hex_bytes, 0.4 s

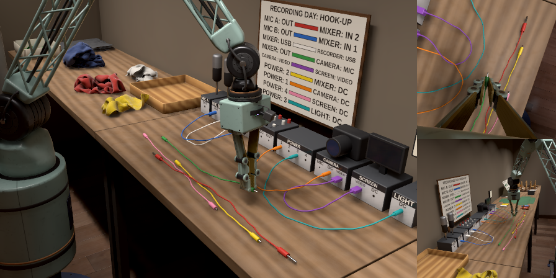R 118 615 1124, 7 99 -8, -72 0 -69, 10. Base. Camera 686, 0 40 92, 100 -1 0

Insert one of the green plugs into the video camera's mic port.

8735CE784869814494F89800800800
